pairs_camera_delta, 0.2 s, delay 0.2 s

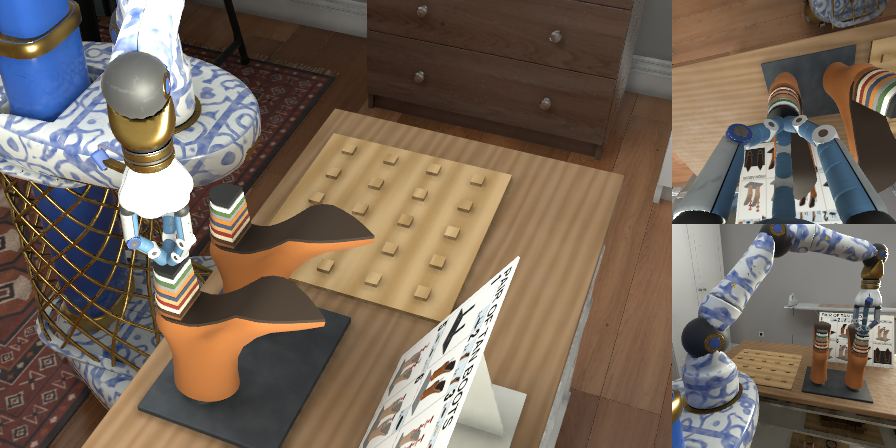R -216 37 1206, 2 76 65, 90 -30 32, 0, tips 0 -7 147, 5 2 147, -5 2 147. Base. Camera 1100, -2 -75 -66

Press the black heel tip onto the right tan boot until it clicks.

position x=-1 y=+0 z=-1 rotation rx=+0.5 ry=-0.1 rz=+0.3 grip=+20 thumb thumb_x=+0 thumb_y=-18 thumb_z=+0 index index_x=+15 index_y=+9 index_z=+0 middle middle_x=-15 middle_y=+9 middle_z=+0 | base forward=+0 left=+0 turn_left=+0.0
